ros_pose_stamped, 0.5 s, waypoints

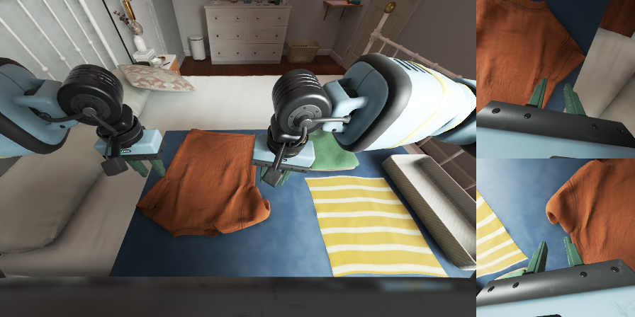R 417 -84 895, 1 1 -100, 18 98 1, 34. L 440 219 892, 0 0 -100, -5 100 0, 34. Base. Head 0 52. Camera 212 0 1232, 62 0 -78, 0 -100 0
right_pose: {position: {x: 0.4174, y: -0.0840, z: 0.8948}, orientation: {x: 0.092, y: 0.996, z: 0.005, w: 0.003}}
right_gripper: {position: 0.0337}
left_pose: {position: {x: 0.4400, y: 0.2193, z: 0.8922}, orientation: {x: 0.024, y: -1.000, z: 0.002, w: 0.001}}
left_gripper: {position: 0.0338}
base: {forward: 0.0000, left: 0.0000, turn_left: 0.000}
head: {pan: 0.000, tilt: 0.899}

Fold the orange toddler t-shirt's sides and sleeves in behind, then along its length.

right_pose: {position: {x: 0.3820, y: -0.0841, z: 0.8853}, orientation: {x: 0.003, y: 1.000, z: -0.001, w: 0.001}}
left_pose: {position: {x: 0.4114, y: 0.2228, z: 0.8805}, orientation: {x: -0.080, y: -0.997, z: -0.003, w: 0.001}}
